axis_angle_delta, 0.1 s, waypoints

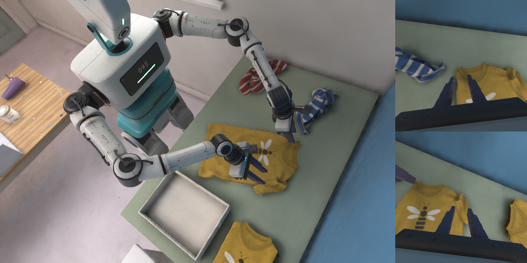R 652 -33 89, 52 17 -84, 31 -95 0, 38. L 670 187 87, 28 10 -95, 31 -95 -1, 38. Base. Camera 770 -321 1004, -43 30 -85, 80 57 -20

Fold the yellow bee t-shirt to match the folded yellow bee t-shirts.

right position: -3.6 -1.4 1.7; rotation: -0.20 0.97 0.11 1.0
left position: 0.2 -0.9 1.1; rotation: 0.18 -0.93 0.33 1.6; gripper: 4.2
base: 0.0 0.0 0.0
